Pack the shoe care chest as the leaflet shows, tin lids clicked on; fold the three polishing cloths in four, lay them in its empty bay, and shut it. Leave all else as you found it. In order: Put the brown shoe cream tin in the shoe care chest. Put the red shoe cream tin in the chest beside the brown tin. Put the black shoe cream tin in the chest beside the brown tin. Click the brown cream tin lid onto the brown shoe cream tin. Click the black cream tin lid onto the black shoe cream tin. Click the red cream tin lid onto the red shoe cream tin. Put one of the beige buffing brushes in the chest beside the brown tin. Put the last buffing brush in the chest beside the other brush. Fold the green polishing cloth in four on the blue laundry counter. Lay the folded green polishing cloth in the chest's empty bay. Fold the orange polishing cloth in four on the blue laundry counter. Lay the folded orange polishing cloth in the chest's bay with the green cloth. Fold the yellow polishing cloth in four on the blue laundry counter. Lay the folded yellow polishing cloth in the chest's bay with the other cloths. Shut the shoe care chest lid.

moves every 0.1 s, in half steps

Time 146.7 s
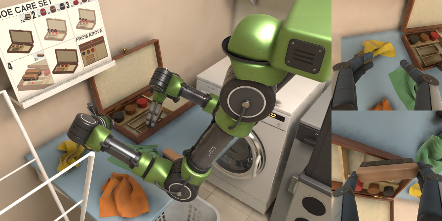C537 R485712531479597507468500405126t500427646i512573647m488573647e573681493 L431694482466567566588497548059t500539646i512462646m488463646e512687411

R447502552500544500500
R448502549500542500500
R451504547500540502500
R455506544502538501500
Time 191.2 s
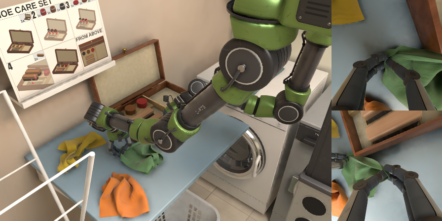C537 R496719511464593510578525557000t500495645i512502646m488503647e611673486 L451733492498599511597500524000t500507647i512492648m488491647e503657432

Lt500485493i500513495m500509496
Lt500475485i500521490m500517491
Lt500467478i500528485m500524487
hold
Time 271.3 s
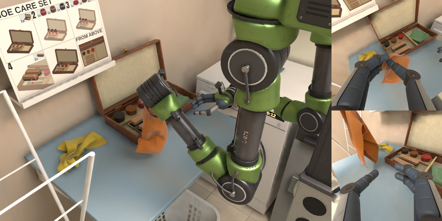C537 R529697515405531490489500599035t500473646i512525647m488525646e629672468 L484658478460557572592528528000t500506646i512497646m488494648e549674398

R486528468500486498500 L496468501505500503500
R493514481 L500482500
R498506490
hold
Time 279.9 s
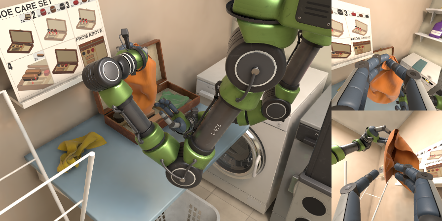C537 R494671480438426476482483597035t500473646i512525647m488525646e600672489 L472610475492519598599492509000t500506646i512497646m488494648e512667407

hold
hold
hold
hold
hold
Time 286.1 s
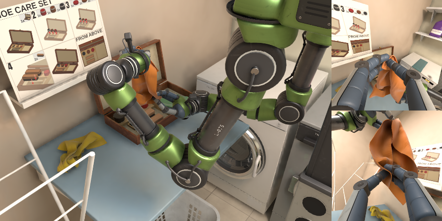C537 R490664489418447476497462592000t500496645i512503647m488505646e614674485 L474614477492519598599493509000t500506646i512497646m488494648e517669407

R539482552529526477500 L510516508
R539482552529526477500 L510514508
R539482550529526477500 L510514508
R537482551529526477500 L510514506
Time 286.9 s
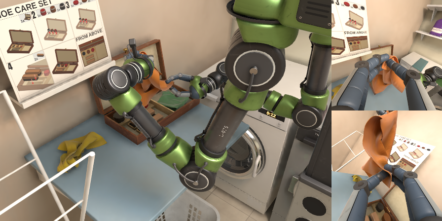C537 R502659506403479490507432573000t500497645i512502647m488505646e628673477 L476619480492519598599493509000t500506646i512497646m488494648e522670407

R523472536528524479500 L508524508505498503500
R520468534529524477500 L508528508505498503500
R520464532529526477500 L507530511505498503500
R518464531529526477500 L509532510505498505500
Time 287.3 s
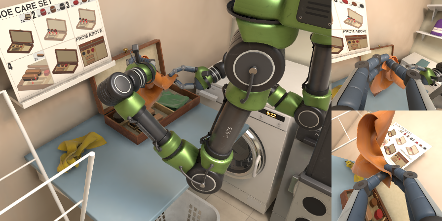C537 R505655513400493501506420559000t500497645i512502647m488505646e629673476 L477624482491516598599494510000t500505646i512497646m488494648e528672406

R518464531529526477500 L507532511507498504500
R518464531529526477500 L509532510507498504500
R518464531529526477500 L507532511507498504500
R518464531529526477500 L509532510505496505500
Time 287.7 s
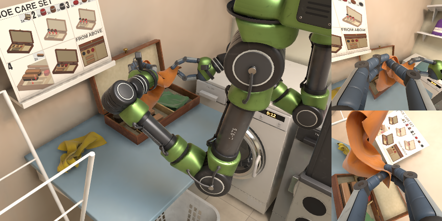C537 R507649518401505515502410544000t500497645i512502647m488505646e627673478 L478629484489512599599496511000t500505646i512497646m488494648e534673404

R518464531529526477500 L509532510505496505500
R518464531529526477500 L509532510505498505500
R515466529529526477500 L507530511505498503500
R515468527527526477500 L506528509507498503500
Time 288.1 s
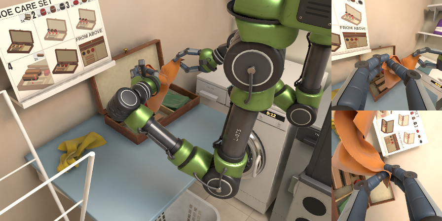C537 R510644524406514531495404528000t500497645i512502647m488505646e621674482 L479635486488509599599498513000t500505646i512497646m488494648e539673403

R514470525526524479500 L506526509505498503500
R514472523523520482500 L506524507505498503500
R512478518517516486500 L505518505503498503500
R507484513512512489500 L505512503
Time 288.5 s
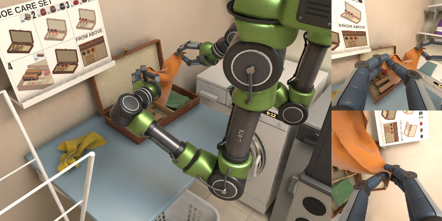C537 R512639529412519544487402516000t500497645i512502647m488505646e615674485 L480639487486506599599499514000t500505646i512497646m488494648e542674402

L504506501502500501500
R502496501
hold
hold
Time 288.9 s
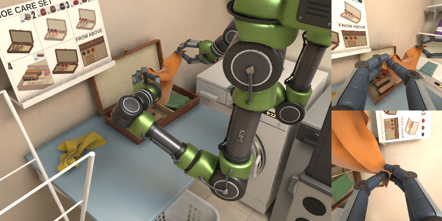C537 R512638530414520548485402514000t500497645i512502647m488505646e612673486 L480640488486505599599500514000t500505646i512497646m488494648e543674401

hold
hold
hold
R503500497
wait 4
Lt500479487i500514492m500519490
Lt500498496i500497498m500501496
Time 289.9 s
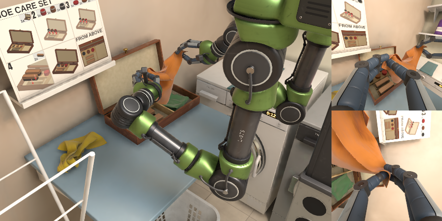C537 R513639529414520548485402514000t500497645i512502647m488505646e613674485 L480640488486505599599500514000t500506646i512497646m488494648e543674401

Lt500517499i500481500m500484498
Lt500522500i500478501m500479499
Lt500523501i500478501m500479500
Lt500511501i500489501m500489501
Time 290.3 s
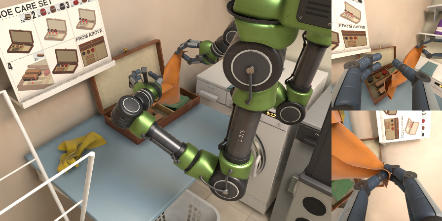C537 R513639529414520548485402514000t500497645i512502647m488505646e613674485 L480640488486505599599500514030t500524645i512478647m488477646e543674401

Lt500503500i500496500
hold
Lm500501500
L503498497
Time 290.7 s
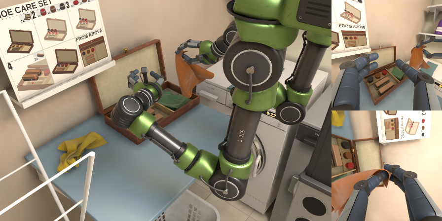C537 R513639529414520548485402514000t500497645i512502647m488505646e613674485 L480640488486505599599500514037t500528645i512474647m488473647e543674401

L503498495
hold
L503498493
L504498491
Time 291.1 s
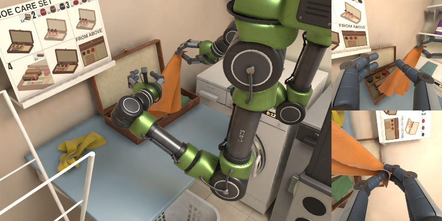C537 R513639529414520548485402514000t500497645i512502647m488505646e613674485 L480640487486505599599500514037t500528645i512474647m488474647e543674401

L504500483
L506500474
L507500461
L509502451
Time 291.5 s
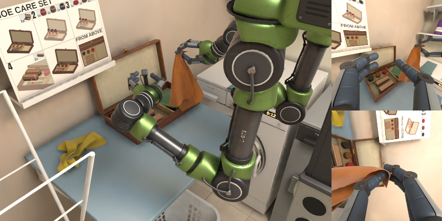C537 R513639529414520548485402514000t500497645i512502647m488505646e613674485 L480640484486505599599500514037t500528645i512474647m488474647e545674401

L510510448
L514522454500502500500
L514542466500506500500
L517562475500510500500
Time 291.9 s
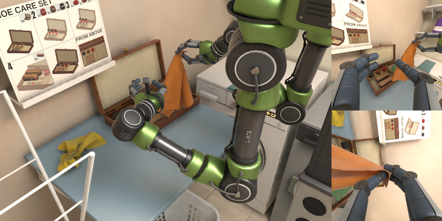C537 R513639529414520548485402514000t500497645i512502647m488505646e613674485 L482643476487505599599500513037t500528645i512474647m488474647e549674399

L520580487500512500500
L521592493500514500500
L524600496498514500500
L520588499498512500500
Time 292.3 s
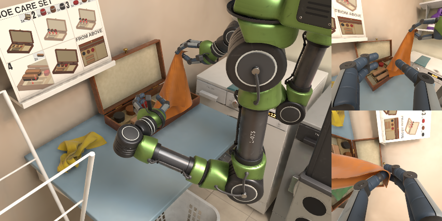C537 R513639529414520548485402514000t500497645i512502647m488505646e613674485 L485658474494504600600500506037t500528645i512474647m488474647e553673399

L515558501
hold
hold
hold
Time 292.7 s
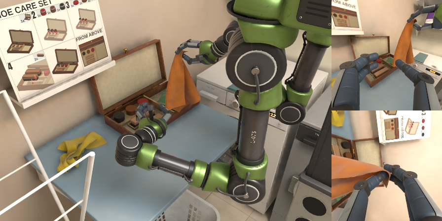C537 R513639529414520548485402514000t500497645i512502647m488505646e613674485 L487665474498505600600500502037t500528645i512474647m488474647e554673398

hold
hold
hold
hold
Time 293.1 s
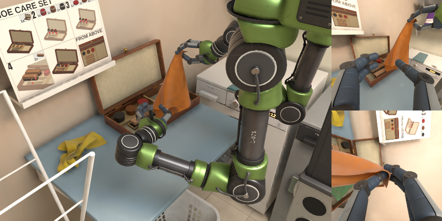C537 R513639529414520548485402514000t500497645i512502647m488505646e613674485 L487665474498505600600500502037t500528645i512474647m488474647e554673398

hold
hold
hold
hold
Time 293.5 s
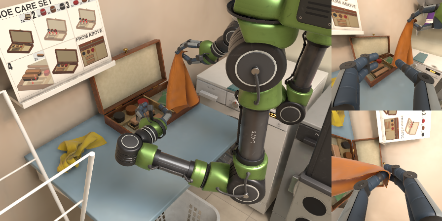C537 R513639529414520548485402514000t500497645i512502647m488505646e613674485 L487665474498505600600500503037t500528645i512474647m488474647e554673398

hold
hold
hold
hold
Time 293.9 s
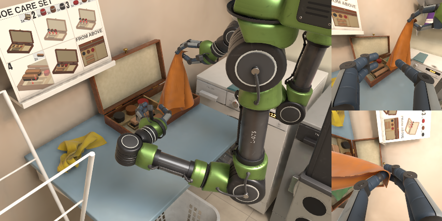C537 R513639529414520548485402514000t500497645i512502647m488505646e613674485 L487665474498505600600500503037t500528645i512474647m488474647e554673398

hold
hold
hold
hold
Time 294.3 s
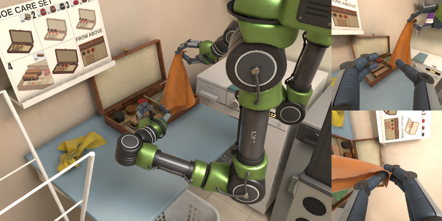C537 R513639529414520548485402514000t500497645i512502647m488505646e613674485 L487665474498505600600500503037t500528645i512474647m488474647e554673398

hold
hold
hold
hold
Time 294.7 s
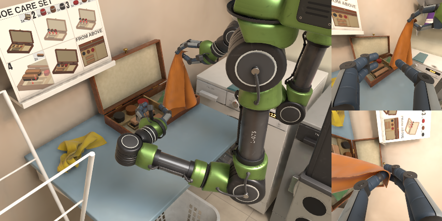C537 R513639529414520548485402514000t500497645i512502647m488505646e613674485 L487665474498505600600500503037t500528645i512474647m488474647e554673398

hold
hold
hold
hold
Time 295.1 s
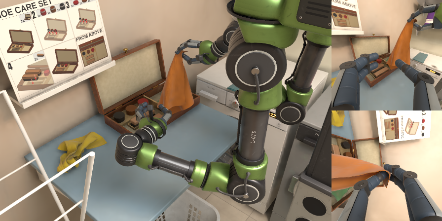C537 R513639529414520548485402514000t500497645i512502647m488505646e613674485 L487665474498505600600500503037t500528645i512474647m488474647e554673398

hold
hold
hold
hold
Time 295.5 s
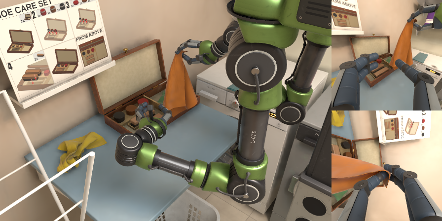C537 R513639529414520548485402514000t500497645i512502647m488505646e613674485 L487665474498505600600500503037t500528645i512474647m488474647e554673398

hold
hold
hold
hold
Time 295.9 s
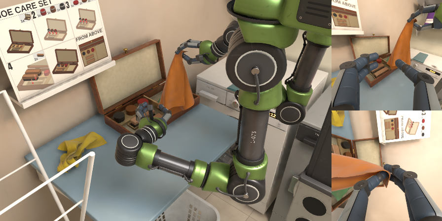C537 R513639529414520548485402514000t500497645i512502647m488505646e613674485 L487665474498505600600500503037t500528645i512474647m488474647e554673398

hold
hold
hold
hold
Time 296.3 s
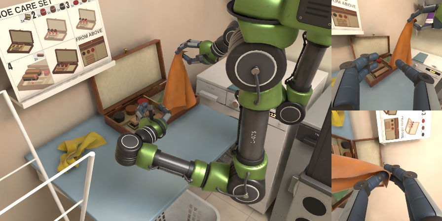C537 R513639529414520548485402514000t500497645i512502647m488505646e613674485 L487665474498505600600500503037t500528645i512474647m488474647e554673398

hold
hold
hold
hold
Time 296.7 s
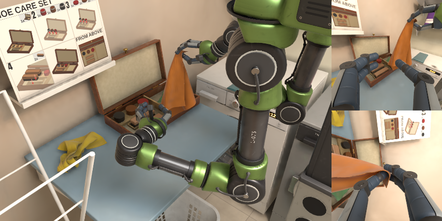C537 R513639529414520548485402514000t500497645i512502647m488505646e613674485 L487665474498505600600500503037t500528645i512474647m488474647e554673398

hold
hold
hold
hold
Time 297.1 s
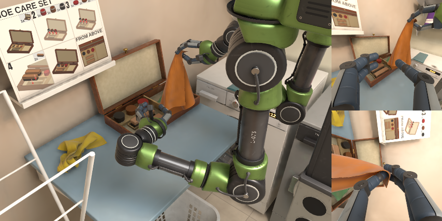C537 R513639529414520548485402514000t500497645i512502647m488505646e613674485 L487665474498505600600500503037t500528645i512474647m488474647e554673398

hold
hold
hold
hold
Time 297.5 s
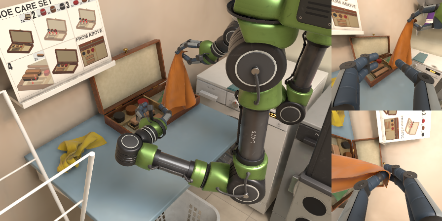C537 R513639529414520548485402514000t500497645i512502647m488505646e613674485 L487665474498505600600500503037t500528645i512474647m488474647e554673398

hold
hold
hold
hold
